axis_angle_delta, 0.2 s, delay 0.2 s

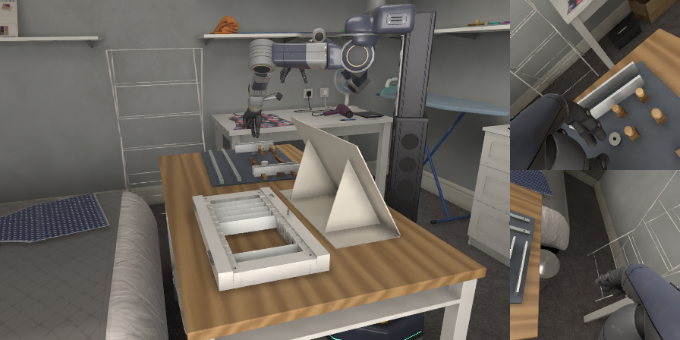R 399 -381 327, 0 0 -100, 100 0 0, 96, tips 15 -12 123, 21 106 124, 4 106 125, -13 107 122, -28 104 102. L 510 -88 113, -4 7 -100, -50 86 8, 14, tips 15 -32 124, 24 -62 126, 7 -61 125, -10 -40 66, -21 -39 59. Base. Camera 32 1495 490, 28 -91 -31, -96 -29 -2

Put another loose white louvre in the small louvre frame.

right position: 0.0 0.0 0.0
left position: -0.3 -10.8 -2.3; rotation: -0.88 -0.48 -0.03 4.1; gripper: 1.4; thumb: 0.0 0.0 0.0; index: 0.0 -0.1 0.0; middle: 0.0 0.0 0.0; little: 0.0 0.0 0.0
